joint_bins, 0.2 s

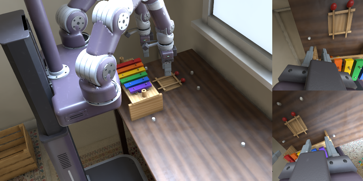R joints -33 41 21 92 0 26 48, 409 36 924, 0 0 -100, -26 -97 -1, 48. L joints 17 54 7 110 1 10 -36, 409 294 867, -1 0 -100, -31 -95 1, 31. Torso joints 784. Base. Camera -45 -948 1743, 22 73 -65, 93 -37 -10

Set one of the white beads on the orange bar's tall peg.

128 128 128 128 128 128 128 130 138 151 126 102 129 132 101 84 128 128 128 128
